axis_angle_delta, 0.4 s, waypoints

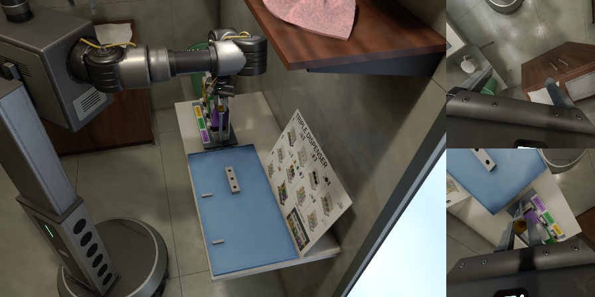R 464 -381 1054, 0 0 -100, -25 97 0, 25. L 540 330 1261, 0 0 -100, 0 100 0, 110. Camera -493 -888 1941, 62 32 -72, 47 -88 1

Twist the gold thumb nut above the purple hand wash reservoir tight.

right position: 0.0 0.0 0.0; rotation: 0.00 0.00 -1.00 33.8; gripper: 1.5
left position: 0.0 0.0 0.0
